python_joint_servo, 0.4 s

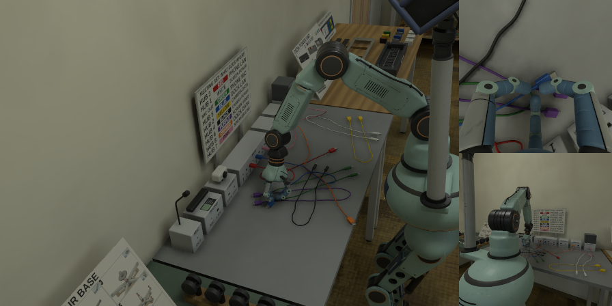R joints -14 45 103 29 24 -33, 474 181 817, 2 23 -97, 94 34 10, 15, tips 0 -16 132, 13 8 132, -13 8 132. Torso joints 303. Base. Camera -65 1486 1977, 40 -73 -55, -90 -42 -9
arm.servo_j([-0.244, 0.793, 1.803, 0.510, 0.413, -0.579])
arm.gripper.move(0.015)
arm.move_thumb(0.000, -0.016, 0.132)
arm.move_index(0.013, 0.008, 0.132)
arm.move_middle(-0.013, 0.008, 0.132)
torso.move(0.303)
base.move(0.000, 0.000, 0.000)

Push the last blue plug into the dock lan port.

arm.servo_j([-0.283, 0.812, 1.775, 0.326, 0.408, -0.367])
arm.move_thumb(0.000, -0.015, 0.133)
arm.move_index(0.013, 0.008, 0.133)
arm.move_middle(-0.013, 0.007, 0.133)
